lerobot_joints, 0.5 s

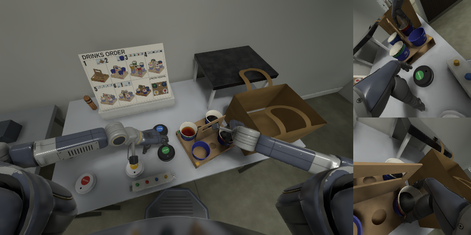R joints 73 66 -123 117 12 -70 92, 413 -258 107, 3 1 -100, 92 -39 2, 82, tips 14 -2 126, 23 97 126, 6 94 126, -10 43 56, -22 42 51. L joints 64 66 -123 110 63 -34 -12, 353 103 84, -1 0 -100, -40 92 0, 96, tips 15 12 123, 23 -105 124, 6 -106 126, -10 -40 66, -22 -39 59. Torso joints 672. Base. Head 0 56. Camera 104 0 721, 56 0 -83, 0 -100 0
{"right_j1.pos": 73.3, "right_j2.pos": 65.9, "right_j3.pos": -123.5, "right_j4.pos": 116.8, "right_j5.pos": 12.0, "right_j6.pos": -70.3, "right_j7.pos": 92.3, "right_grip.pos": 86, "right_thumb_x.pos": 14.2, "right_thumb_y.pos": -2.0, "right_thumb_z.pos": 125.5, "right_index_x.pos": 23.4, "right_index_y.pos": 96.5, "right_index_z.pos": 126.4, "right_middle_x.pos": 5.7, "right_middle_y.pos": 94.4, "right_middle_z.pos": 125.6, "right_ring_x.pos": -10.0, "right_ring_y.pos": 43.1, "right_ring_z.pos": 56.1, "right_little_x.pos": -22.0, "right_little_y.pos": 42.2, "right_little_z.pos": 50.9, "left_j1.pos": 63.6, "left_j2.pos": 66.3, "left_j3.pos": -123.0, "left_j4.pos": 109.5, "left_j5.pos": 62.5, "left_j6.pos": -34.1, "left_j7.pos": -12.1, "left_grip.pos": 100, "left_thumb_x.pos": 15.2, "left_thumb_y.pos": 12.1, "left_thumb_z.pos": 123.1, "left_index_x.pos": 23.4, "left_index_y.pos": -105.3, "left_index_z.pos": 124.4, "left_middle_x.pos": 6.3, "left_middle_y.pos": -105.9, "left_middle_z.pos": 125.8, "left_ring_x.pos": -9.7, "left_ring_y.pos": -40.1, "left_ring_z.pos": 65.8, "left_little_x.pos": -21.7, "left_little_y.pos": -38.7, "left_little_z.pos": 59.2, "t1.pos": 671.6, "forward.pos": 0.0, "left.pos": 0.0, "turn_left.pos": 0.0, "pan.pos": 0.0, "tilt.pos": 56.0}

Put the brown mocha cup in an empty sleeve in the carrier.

{"right_j1.pos": 73.3, "right_j2.pos": 65.9, "right_j3.pos": -123.4, "right_j4.pos": 116.8, "right_j5.pos": 11.9, "right_j6.pos": -70.3, "right_j7.pos": 92.3, "right_grip.pos": 87, "right_thumb_x.pos": 14.3, "right_thumb_y.pos": -3.5, "right_thumb_z.pos": 125.5, "right_index_x.pos": 23.4, "right_index_y.pos": 97.7, "right_index_z.pos": 126.8, "right_middle_x.pos": 5.3, "right_middle_y.pos": 95.1, "right_middle_z.pos": 125.8, "right_ring_x.pos": -10.1, "right_ring_y.pos": 42.9, "right_ring_z.pos": 55.9, "right_little_x.pos": -21.7, "right_little_y.pos": 42.3, "right_little_z.pos": 50.9, "left_j1.pos": 63.6, "left_j2.pos": 66.3, "left_j3.pos": -123.0, "left_j4.pos": 109.5, "left_j5.pos": 62.5, "left_j6.pos": -34.1, "left_j7.pos": -12.1, "left_grip.pos": 100, "left_thumb_x.pos": 15.3, "left_thumb_y.pos": 11.9, "left_thumb_z.pos": 123.6, "left_index_x.pos": 23.3, "left_index_y.pos": -105.2, "left_index_z.pos": 124.9, "left_middle_x.pos": 6.3, "left_middle_y.pos": -105.9, "left_middle_z.pos": 125.7, "left_ring_x.pos": -9.7, "left_ring_y.pos": -40.1, "left_ring_z.pos": 65.8, "left_little_x.pos": -21.4, "left_little_y.pos": -38.8, "left_little_z.pos": 58.7, "t1.pos": 671.6, "forward.pos": 0.1, "left.pos": -0.1, "turn_left.pos": 0.0, "pan.pos": 0.0, "tilt.pos": 56.0}
